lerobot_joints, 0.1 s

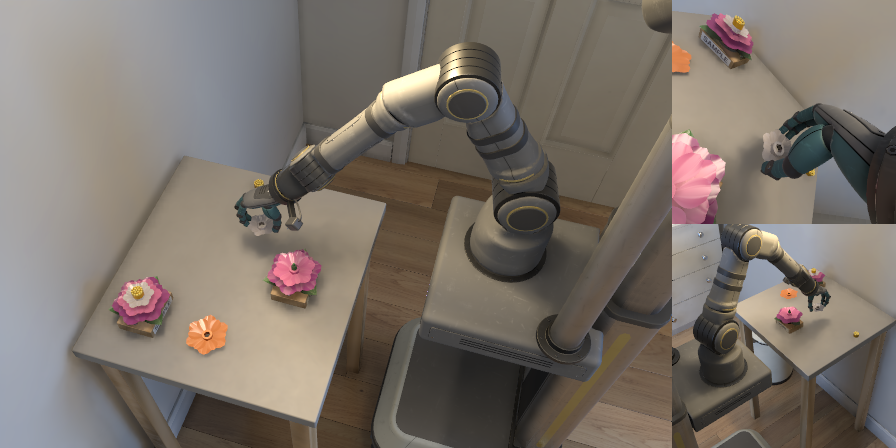R joints -11 22 -2 119 114 -6 -106, 515 67 87, 0 0 -100, 100 -2 0, 45, tips 13 11 105, 18 68 105, 4 69 105. Torso joints 525. Base. Camera 164 755 1131, 17 -57 -81, -96 -29 0
{"j1.pos": -11.0, "j2.pos": 22.4, "j3.pos": -2.0, "j4.pos": 118.6, "j5.pos": 114.3, "j6.pos": -6.3, "j7.pos": -105.8, "grip.pos": 56, "thumb_x.pos": 12.8, "thumb_y.pos": 10.9, "thumb_z.pos": 104.8, "index_x.pos": 17.6, "index_y.pos": 68.2, "index_z.pos": 105.5, "middle_x.pos": 3.6, "middle_y.pos": 69.5, "middle_z.pos": 105.3, "t1.pos": 524.8, "forward.pos": 0.0, "left.pos": 0.0, "turn_left.pos": 0.0}

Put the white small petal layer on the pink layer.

{"j1.pos": -27.2, "j2.pos": 13.4, "j3.pos": -9.7, "j4.pos": 129.3, "j5.pos": 102.5, "j6.pos": -9.2, "j7.pos": -86.9, "grip.pos": 53, "thumb_x.pos": 12.9, "thumb_y.pos": 12.6, "thumb_z.pos": 104.8, "index_x.pos": 17.6, "index_y.pos": 66.9, "index_z.pos": 105.4, "middle_x.pos": 3.5, "middle_y.pos": 69.3, "middle_z.pos": 105.2, "t1.pos": 524.8, "forward.pos": 0.0, "left.pos": 0.0, "turn_left.pos": 0.0}
